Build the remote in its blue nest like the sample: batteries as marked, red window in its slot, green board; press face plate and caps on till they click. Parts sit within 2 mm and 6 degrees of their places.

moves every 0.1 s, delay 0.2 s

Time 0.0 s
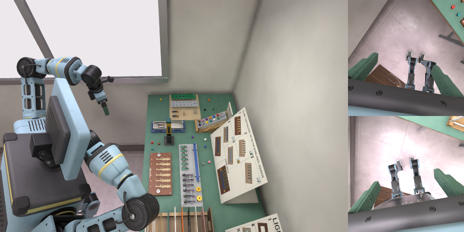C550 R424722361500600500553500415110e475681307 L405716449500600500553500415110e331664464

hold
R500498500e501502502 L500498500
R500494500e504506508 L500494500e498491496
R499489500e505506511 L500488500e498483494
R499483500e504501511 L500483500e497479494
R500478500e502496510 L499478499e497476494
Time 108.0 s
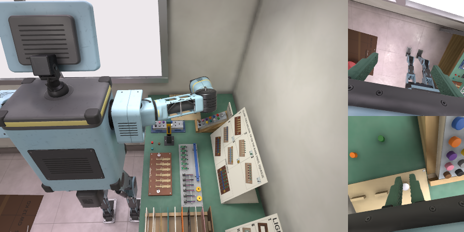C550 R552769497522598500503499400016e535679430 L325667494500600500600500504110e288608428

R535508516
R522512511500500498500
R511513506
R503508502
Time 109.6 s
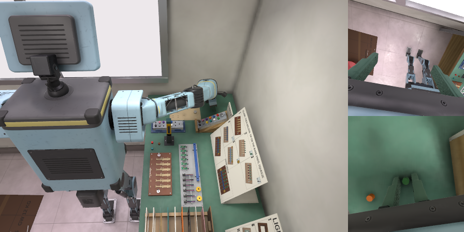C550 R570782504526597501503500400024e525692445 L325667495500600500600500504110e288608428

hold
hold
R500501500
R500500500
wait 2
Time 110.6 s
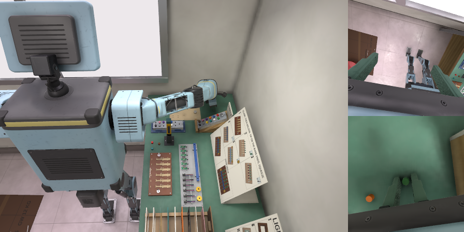C550 R570782504526597500503500400013e524692445 L325667495500600500600500504110e288608428

R500496500
R500489500
R498479499
R495469497
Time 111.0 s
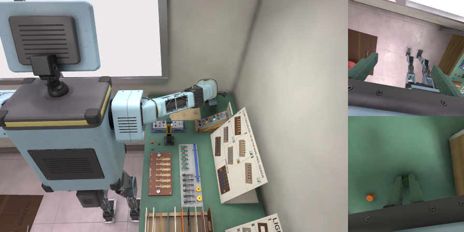C550 R570779504526597500503500400013e526690444 L325667495500600500600500504110e288608428

R487467491e518472477
R476473484
R466482479
R460492476
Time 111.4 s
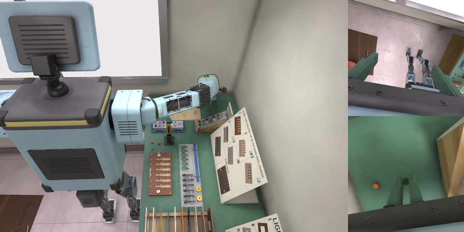C550 R564767500526597501503500400013e533679434 L325667495500600500600500504110e288608428

R457498474
R456500473
R457500474
R456501473
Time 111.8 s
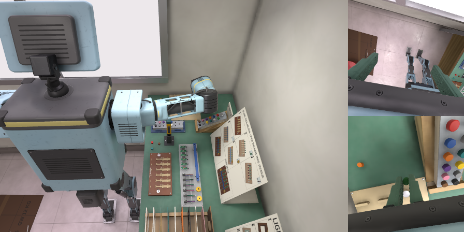C550 R543765488526597501503500400013e538676422 L325667495500600500600500504110e288608428

R456501473
R456501473
R456501473
R456501474
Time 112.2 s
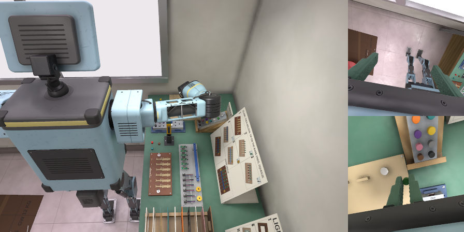C550 R527765477526597501503500400013e540675416 L325667495500600500600500504110e288608428

R458502475
R463503477
R470505481
R479506488
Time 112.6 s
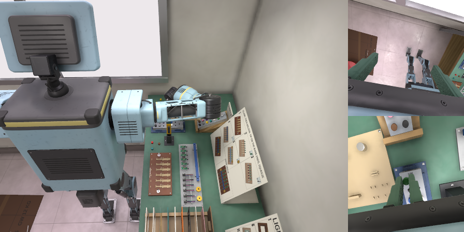C550 R507766465526597501503500400013e540676416 L325667495500600500600500504110e288608428

R489506493
R496503498
hold
hold
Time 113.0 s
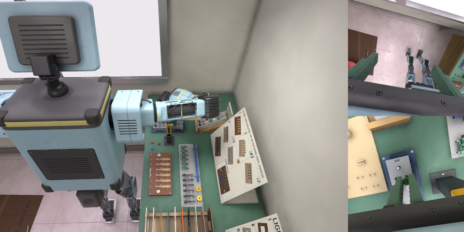C550 R503768463526597501503500400013e539678418 L325668495500600500600500504110e288608428

R501507501500499500500
R503513501e498500507
R503512500
R501508501
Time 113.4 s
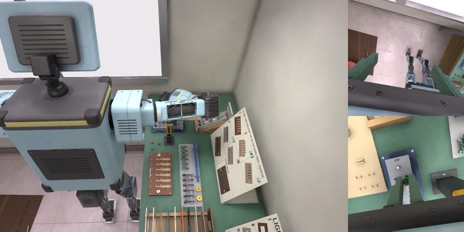C550 R503771463526597500503500400013e539678420 L325667494500600500600500504110e288608428

R500507499
R500506500
R500506500
R500506500
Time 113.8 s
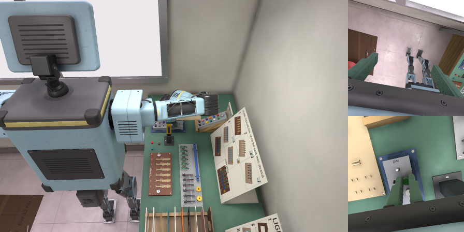C550 R504774463526597501503500400013e538678421 L325667495500600500600500504110e288608428

R500506500
R500507500
R500504500
R500501500
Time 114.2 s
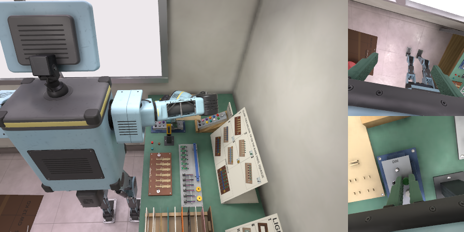C550 R504775463527596501503500400013e538679422 L325668494500600500600500504110e288608428

hold
hold
hold
hold
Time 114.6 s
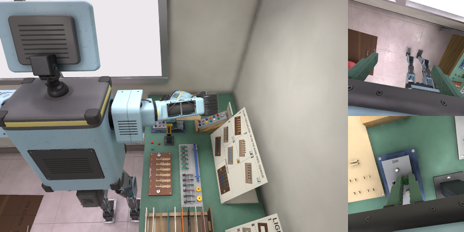C550 R504775463526597501503500400013e538679422 L325668495500600500600500504110e288608428

hold
hold
hold
hold
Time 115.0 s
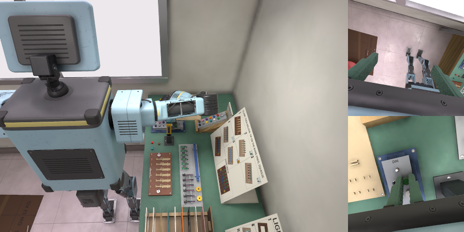C550 R504775463526597501503500400013e538679422 L325667495500600500600500504110e288608428

hold
hold
hold
R500501500500500500511
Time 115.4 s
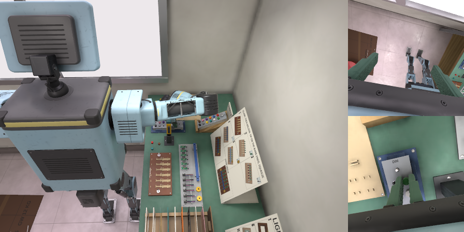C550 R504775463526597501503500400013e538679422 L325667495500600500600500504110e288608428

hold
hold
hold
R500500499
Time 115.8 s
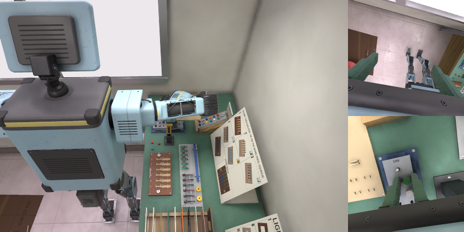C550 R504775463526597501503500400024e538679422 L325668495500600500600500504110e288608428

R500492499
R499483502500499500500
R493484517500493501500
R486491535499485502500
